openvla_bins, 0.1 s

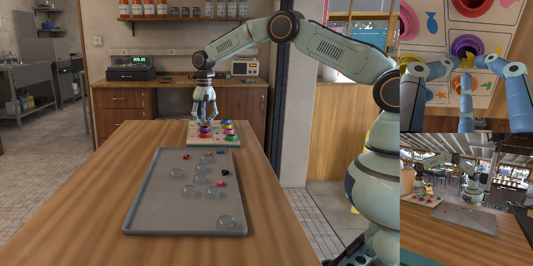R 18 -50 1281, 0 96 29, -90 -12 41, 23, tips 0 -18 146, 18 11 146, -16 9 147. Base. Camera 389, -1 -96 -30

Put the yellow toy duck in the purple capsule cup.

128 128 128 128 128 128 37 128 128 128 128 128 128 128 128 128 128 128 128
